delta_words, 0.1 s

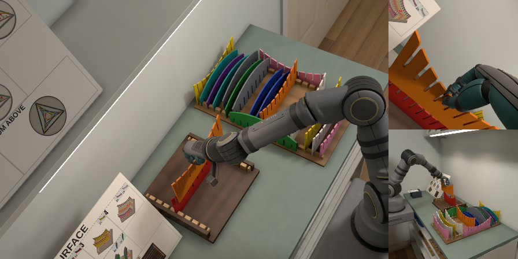R -169 1241 723, -11 99 13, -82 -16 55, 0, tips 13 32 105, 18 44 106, 4 45 105. Base. Camera 1453, -11 83 55, 99 14 0

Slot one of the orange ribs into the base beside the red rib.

R left 1 down 22 near 1 cw 1t502513496i499491496m500496498 B500500500
